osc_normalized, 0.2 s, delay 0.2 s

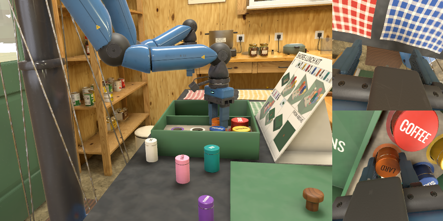R 536 -58 60, 0 0 -100, 64 -77 0, 43. L 387 468 156, 0 0 -100, 0 -100 0, 94. Base. Camera 550 -953 357, -20 94 -27, 98 19 -5

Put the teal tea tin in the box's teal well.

[-0.002, -0.001, 0.031, 0.000, 0.000, 0.000, -0.23, 0.000, 0.000, 0.000, 0.000, 0.000, 0.000, -1.00, 0.000, 0.000, 0.000]
